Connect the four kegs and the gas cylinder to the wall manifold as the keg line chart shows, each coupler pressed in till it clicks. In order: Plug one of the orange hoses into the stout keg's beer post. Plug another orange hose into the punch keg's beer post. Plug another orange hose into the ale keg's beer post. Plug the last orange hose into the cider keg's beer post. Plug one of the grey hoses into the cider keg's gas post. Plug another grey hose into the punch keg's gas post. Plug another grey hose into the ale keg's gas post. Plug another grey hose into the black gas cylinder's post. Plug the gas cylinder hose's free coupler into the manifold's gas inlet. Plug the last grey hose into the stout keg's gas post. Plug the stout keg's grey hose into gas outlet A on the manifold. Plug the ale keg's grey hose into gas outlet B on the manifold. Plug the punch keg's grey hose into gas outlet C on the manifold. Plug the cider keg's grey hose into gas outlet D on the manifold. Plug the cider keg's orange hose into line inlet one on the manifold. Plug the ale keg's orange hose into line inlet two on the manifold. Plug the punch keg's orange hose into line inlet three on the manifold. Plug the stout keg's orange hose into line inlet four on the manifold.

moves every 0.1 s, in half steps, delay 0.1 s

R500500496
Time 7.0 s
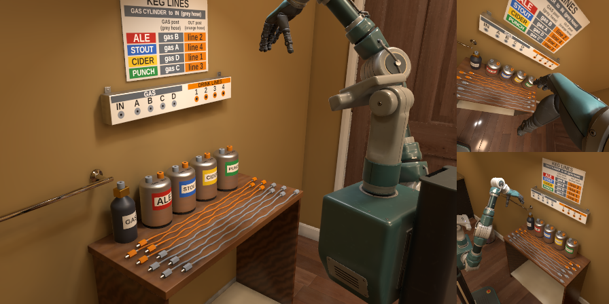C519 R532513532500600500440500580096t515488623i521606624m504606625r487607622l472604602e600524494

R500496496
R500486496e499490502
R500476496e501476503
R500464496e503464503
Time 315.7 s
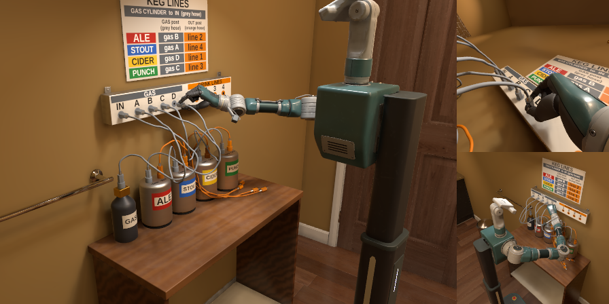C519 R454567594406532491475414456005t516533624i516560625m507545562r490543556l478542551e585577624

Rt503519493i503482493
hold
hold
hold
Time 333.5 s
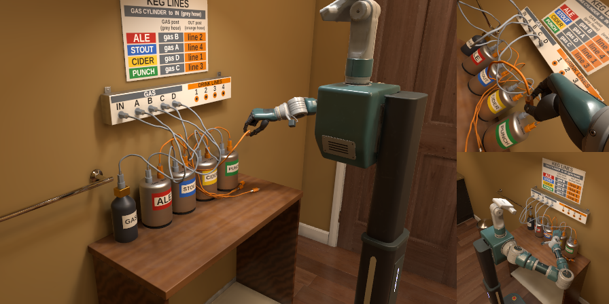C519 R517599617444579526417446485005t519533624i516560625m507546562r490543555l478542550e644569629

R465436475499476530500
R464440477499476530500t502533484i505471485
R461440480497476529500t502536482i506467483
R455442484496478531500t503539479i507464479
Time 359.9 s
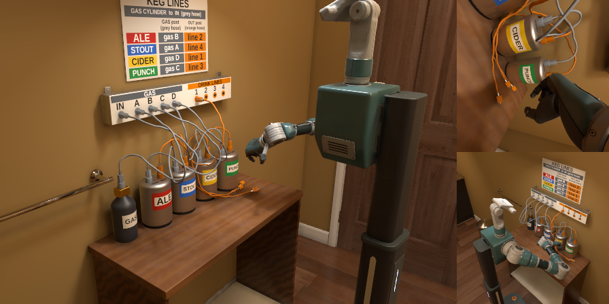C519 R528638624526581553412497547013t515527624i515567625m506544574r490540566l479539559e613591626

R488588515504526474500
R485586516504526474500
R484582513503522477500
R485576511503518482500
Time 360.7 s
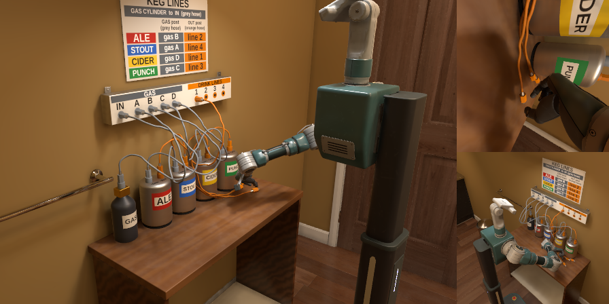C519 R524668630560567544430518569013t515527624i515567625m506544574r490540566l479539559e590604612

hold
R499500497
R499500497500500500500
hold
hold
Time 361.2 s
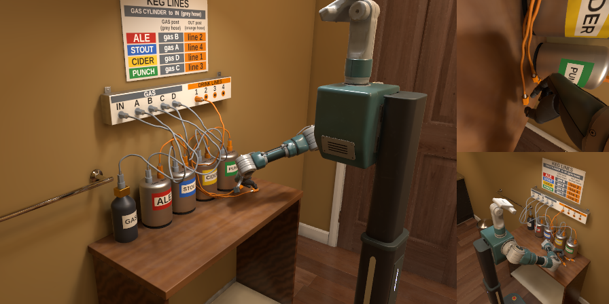C519 R524670630560567544430518569013t515527624i515567625m506544574r490540566l479539559e589605611

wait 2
R501496498
R503496499
hold
R501500498
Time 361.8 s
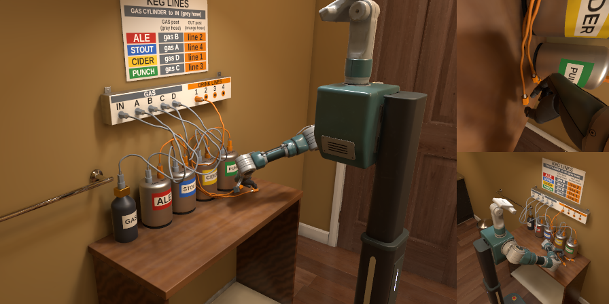C519 R524669631560567544430518569013t515527624i515567625m506544574r490540566l479539559e589605611

hold
hold
R503502508
R508508518e504492506
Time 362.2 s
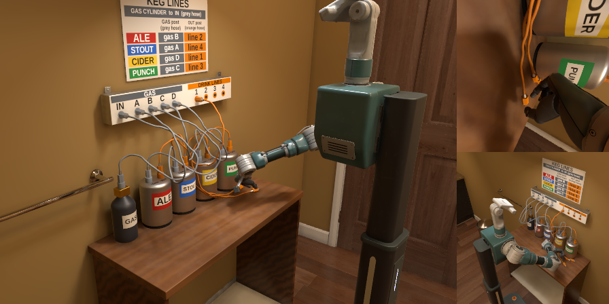C519 R524670631560567544430518569013t515527624i515567625m506544574r490540566l479539559e589605611

R514516529500502500500
R515522532
R512530520
R506530507
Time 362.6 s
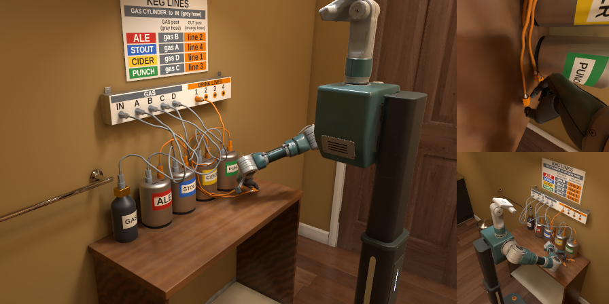C519 R526673637560567543430518569013t515527624i515567625m506544574r490540566l479539559e591604612

R503524497
R504516495
hold
hold
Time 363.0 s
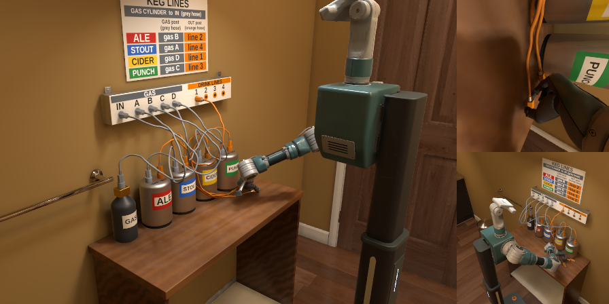C519 R527677637560567544430517569013t515527624i515566625m506544574r490540566l479539559e591606611

R502510494t500503500i500498500
Rt500505500i501496500
hold
Rt500504500i501496500
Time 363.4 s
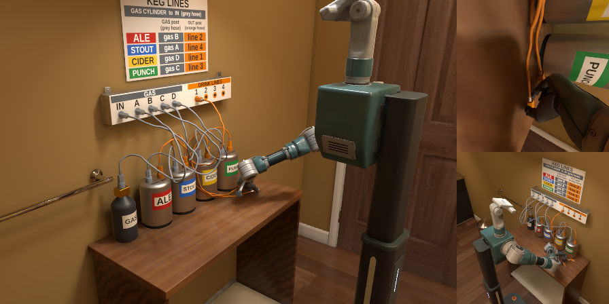C519 R527677638560567544430517570009t515530624i515565625m506544574r490540566l479539559e590606611

Rt500501500i501500500
Rt501515495i502485495m500500499r500500499l500500499
Rt503530487i505471487m500500497r500500497l501500497
Rt505539479i508461479
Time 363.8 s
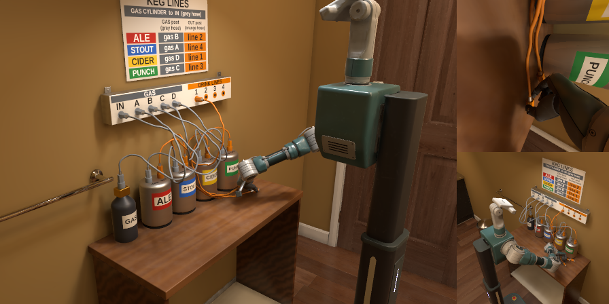C519 R527677638560567544430517570005t515534624i515564625m507544573r490540565l478539559e590606611

R506508491t505536480m500500497r500500497l501501497
Rt505535481m500500497r500500497l501501497
Rm500500497
R505504493m500500497r500501497l500500498
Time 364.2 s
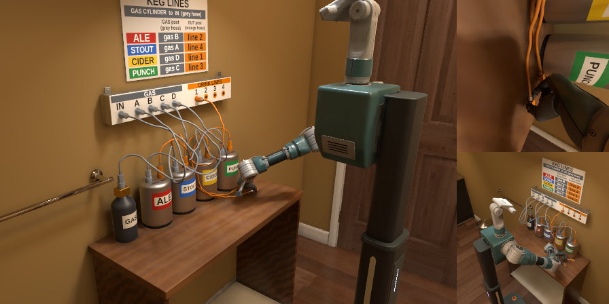C519 R527677638560567544430517569002t515536623i515563624m507544569r490540561l479540555e591606611

R503500493m500500497r500501497l500500498
R503488493
R501474492i508462479m500500497r500501498l500501498
R499458491499496504500t505532484i507464482m500500497r500501498
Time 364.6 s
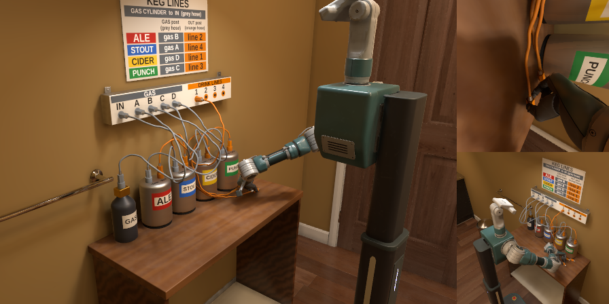C519 R527676637560567543430518569003t515536623i516563624m507544566r490541558l479540553e591606611

R497450490497492507500t503525489i505471487r500501498
R499446491496486511500t502517493i503478492m500500497r500501498l500501498e532474532
R499444491492482514500t501515495i502483494m500501498l500501499
R500446489490478520500r499501499
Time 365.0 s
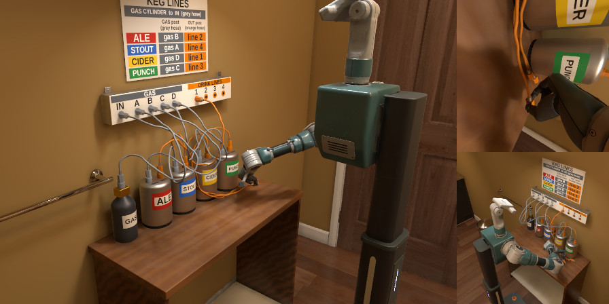C519 R526666636553572546424515563004t516534624i515562624m507544562r490542556l478541550e596602616

R500446489489474523500t502517494m500501500
R503444488488472525500t502520493i503482494
R503440488488472525500m500500501
R501438487490472526500t502524490i504478491
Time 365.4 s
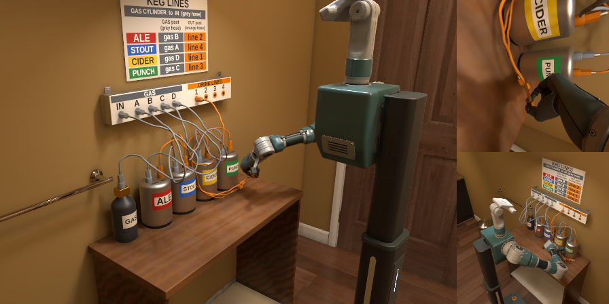C519 R526655634531583547412506547005t516533624i515562624m507545562r489543555l478542550e609597623

R501436487492474527500t503528488i505474489e565464519
R501434487492474527500t504531485i506471486e566460518
R501430487492474527500t505535482i507468483e566460513
R500428485493474528500t504531485i506471486e565462509
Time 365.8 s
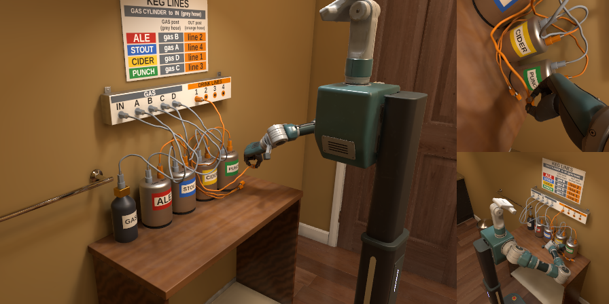C519 R525642631506589545405491529004t516534624i515561624m507545562r489543555l478542550e623590627

R500424485495474528500t504534483i507467483
R498424484495474528500t505537480i508464480
R497422486495474528500
R493422484497474529500
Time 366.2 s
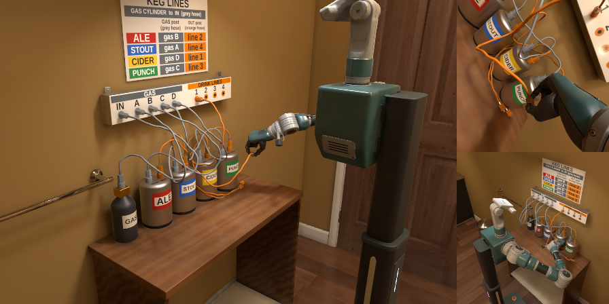C519 R524627629480589541405473512004t516534624i516561624m507545562r489543555l478542550e635582628

R490420483499474530500
R486422481496474531500
R483422483496474531500
R482422484498474532500
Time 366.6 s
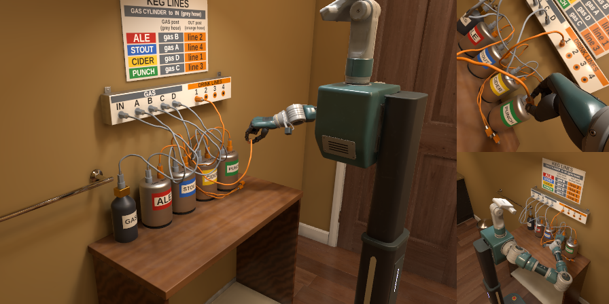C519 R521610625455583533412453496003t516535624i516561624m507545562r489543555l478542550e644576627

R481424482499474530500
R480426481499474530500
R479428483499476530500
R479428483498476532500
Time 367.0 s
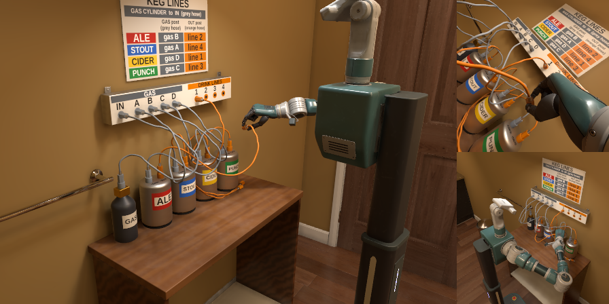C519 R516594622433571522426436481003t516535624i516561624m507545562r489543555l478542550e648573627

R478430485498476532500
R474436490499478530500t504534483i507468483
R467442496497480529500t505537480i508464480
R456450502495480530500t504534482i507467482
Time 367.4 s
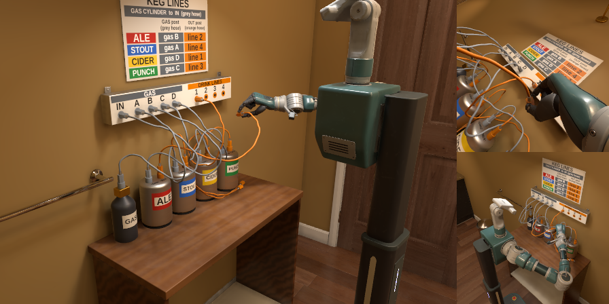C519 R511580619417555509445422471004t516535624i516561624m507545562r489543555l478542550e646573628

R448456512492480531500t503527488i505473488m500500499
R438466521492484531500t501520492i503481492m500501499r500501499l500501499
R435472528491486529500t501516494i502484494l500501500
R434482530493490523500t502521492i504480493
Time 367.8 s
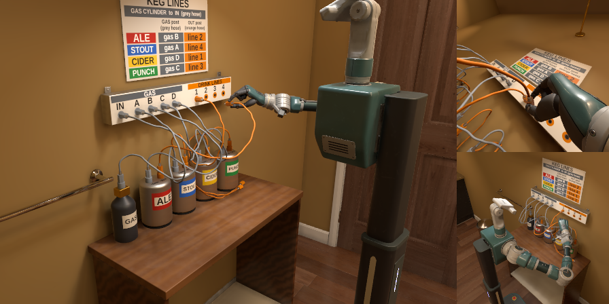C519 R499571622407536495467410470005t516534624i515561624m507546561r490543555l478542550e634578629

R440486532495494517500t503526489i505477490m500499501r500500501l501499501
R450492528496496511500t503530487i505473488
R463494522498498506500t505533484i500470484
R475496514t510524490i492477489
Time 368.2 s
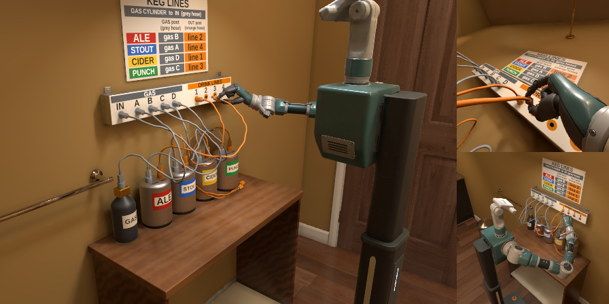C519 R487568629404525489479406472000t508537622i524559624m507545562r490543556l478542551e619581630

R486498507t515516494i498484493m500501499r500500499l500501499
R493500502t515517494i500486495
Rm499500500
Rt504519493i502487495l500499501
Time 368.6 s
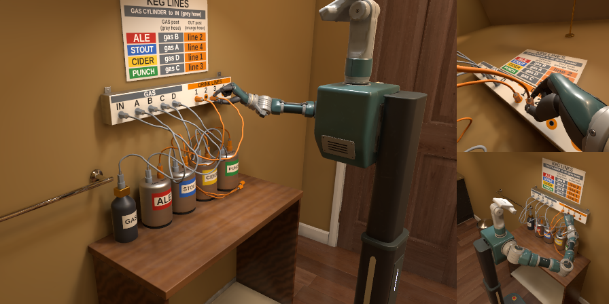C519 R484568631404525489479406472005t519533624i516560624m507546561r490543555l478543550e615581630

hold
R501498496t499518494m500500501r500500501
hold
hold
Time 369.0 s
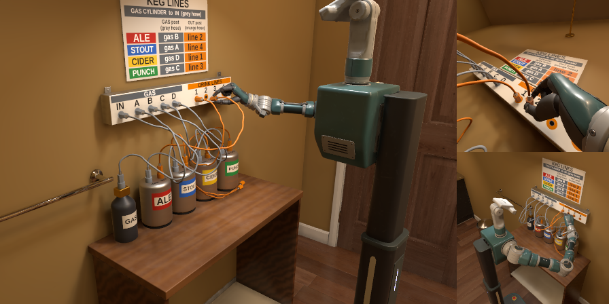C519 R484568631404525489479406472004t520534624i516561624m506545562r490543555l477542551e615581630

hold
hold
Rt499517494i502485495l501500500
hold
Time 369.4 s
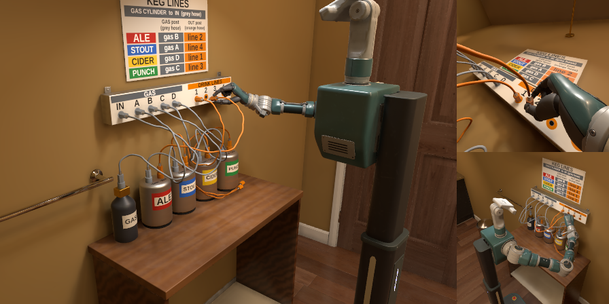C519 R484568631404525489479406472004t519534624i516562624m506545563r490543556l477542551e615581630

hold
hold
hold
hold
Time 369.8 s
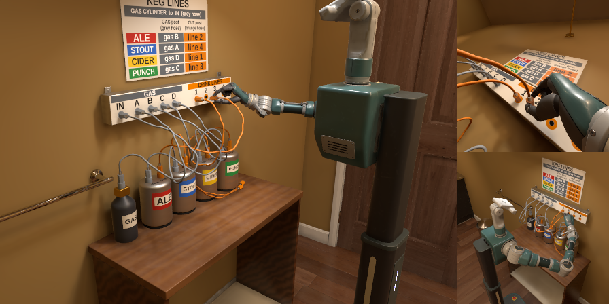C519 R484568631404525489479406472004t517534624i515562624m506545563r490543556l478542551e615581630

hold
hold
hold
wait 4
R497500497504502506500
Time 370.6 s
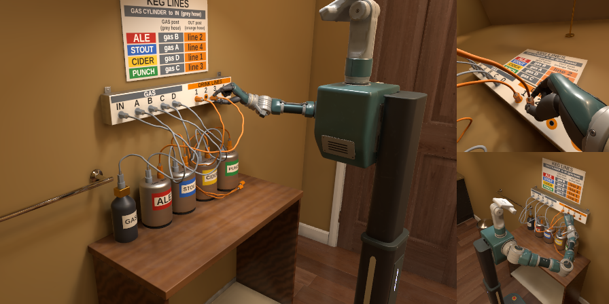C519 R484568631404525489479406472004t517534624i515562624m506545563r490543556l478542551e615581630

R493500497508502512500
R489502500512504513500
R490500503510504513500
hold
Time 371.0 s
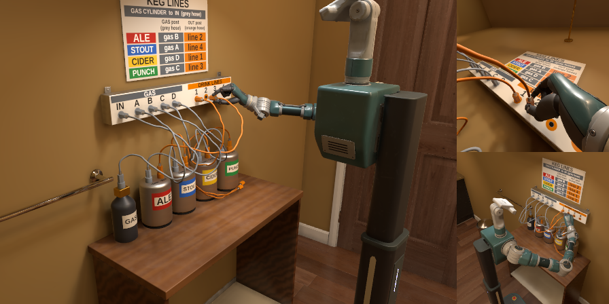C519 R483568631402519492485407468004t517534624i515562624m506545563r490543556l478542551e613584629

R499500497503500503500
hold
hold
hold
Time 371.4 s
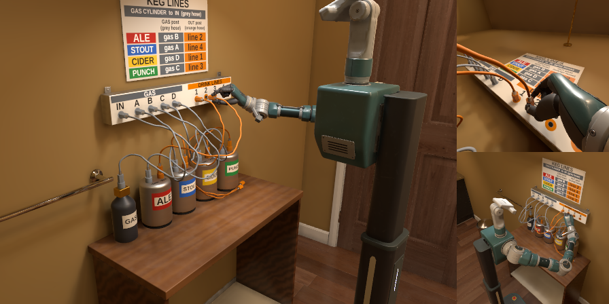C519 R482568632401515493488407465004t517534624i515562624m506545563r490543556l478542551e611585628

Rt500517494i503484495
R500498496
R498498495
hold
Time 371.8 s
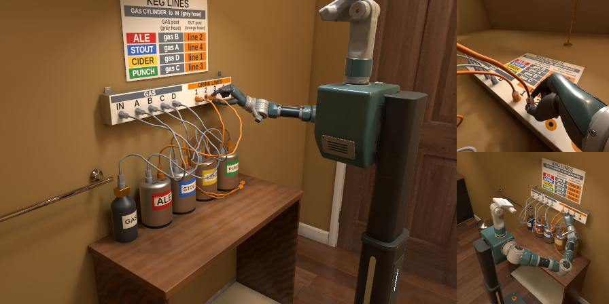C519 R482568632401516493488407465004t515534624i516562625m506545563r490543556l478542551e611585628

hold
hold
hold
Rt504517494i502484494
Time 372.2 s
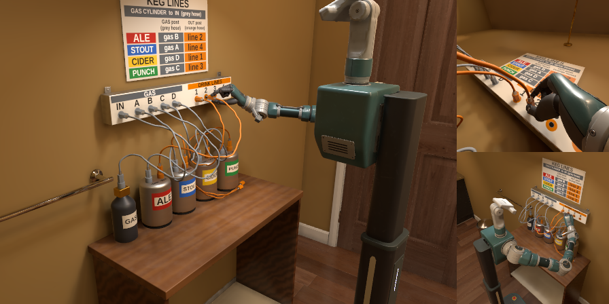C519 R482568632401515493488407465004t514534624i516562625m506545563r490543556l478542551e611585628

hold
hold
hold
hold
